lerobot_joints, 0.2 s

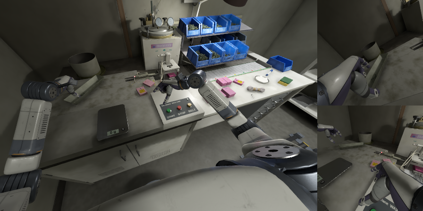R joints 26 44 -18 113 70 -66 30, 533 -166 904, -7 58 -81, 97 24 8, 64, tips 16 -7 124, 15 101 125, 6 44 74, -10 40 66, -21 39 60. L joints 40 30 -19 95 22 -66 28, 710 275 930, 39 -8 -92, -92 -9 -38, 49, tips 15 -3 124, 15 -91 125, 6 -44 74, -10 -41 65, -22 -39 60. Torso joints 623. Base. Camera 123 -25 1331, 62 -20 -76, -31 -95 0
{"right_j1.pos": 25.9, "right_j2.pos": 43.7, "right_j3.pos": -17.8, "right_j4.pos": 112.9, "right_j5.pos": 69.6, "right_j6.pos": -66.2, "right_j7.pos": 29.7, "right_grip.pos": 67, "right_thumb_x.pos": 15.6, "right_thumb_y.pos": -6.9, "right_thumb_z.pos": 124.1, "right_index_x.pos": 14.9, "right_index_y.pos": 100.5, "right_index_z.pos": 125.3, "right_middle_x.pos": 6.1, "right_middle_y.pos": 43.7, "right_middle_z.pos": 74.4, "right_ring_x.pos": -9.9, "right_ring_y.pos": 40.1, "right_ring_z.pos": 66.0, "right_little_x.pos": -21.0, "right_little_y.pos": 38.6, "right_little_z.pos": 59.9, "left_j1.pos": 40.2, "left_j2.pos": 30.3, "left_j3.pos": -19.3, "left_j4.pos": 94.7, "left_j5.pos": 22.1, "left_j6.pos": -66.0, "left_j7.pos": 27.8, "left_grip.pos": 51, "left_thumb_x.pos": 15.0, "left_thumb_y.pos": -2.9, "left_thumb_z.pos": 124.3, "left_index_x.pos": 14.7, "left_index_y.pos": -90.7, "left_index_z.pos": 125.0, "left_middle_x.pos": 6.4, "left_middle_y.pos": -43.6, "left_middle_z.pos": 73.9, "left_ring_x.pos": -10.1, "left_ring_y.pos": -41.0, "left_ring_z.pos": 65.1, "left_little_x.pos": -21.6, "left_little_y.pos": -39.2, "left_little_z.pos": 59.7, "t1.pos": 623.1, "forward.pos": 0.0, "left.pos": 0.0, "turn_left.pos": 0.0}

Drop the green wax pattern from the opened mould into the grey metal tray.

{"right_j1.pos": 25.9, "right_j2.pos": 43.7, "right_j3.pos": -17.8, "right_j4.pos": 112.9, "right_j5.pos": 69.6, "right_j6.pos": -66.2, "right_j7.pos": 29.7, "right_grip.pos": 67, "right_thumb_x.pos": 15.3, "right_thumb_y.pos": -7.8, "right_thumb_z.pos": 124.1, "right_index_x.pos": 15.0, "right_index_y.pos": 101.2, "right_index_z.pos": 125.5, "right_middle_x.pos": 6.1, "right_middle_y.pos": 43.7, "right_middle_z.pos": 74.5, "right_ring_x.pos": -10.1, "right_ring_y.pos": 40.3, "right_ring_z.pos": 65.3, "right_little_x.pos": -20.7, "right_little_y.pos": 38.6, "right_little_z.pos": 59.9, "left_j1.pos": 40.2, "left_j2.pos": 30.6, "left_j3.pos": -19.5, "left_j4.pos": 95.5, "left_j5.pos": 22.6, "left_j6.pos": -66.8, "left_j7.pos": 28.2, "left_grip.pos": 51, "left_thumb_x.pos": 15.6, "left_thumb_y.pos": -3.0, "left_thumb_z.pos": 124.2, "left_index_x.pos": 14.7, "left_index_y.pos": -90.8, "left_index_z.pos": 125.3, "left_middle_x.pos": 6.4, "left_middle_y.pos": -43.7, "left_middle_z.pos": 73.8, "left_ring_x.pos": -10.1, "left_ring_y.pos": -40.0, "left_ring_z.pos": 65.9, "left_little_x.pos": -21.2, "left_little_y.pos": -39.1, "left_little_z.pos": 59.2, "t1.pos": 623.1, "forward.pos": 0.0, "left.pos": -0.2, "turn_left.pos": 0.0}
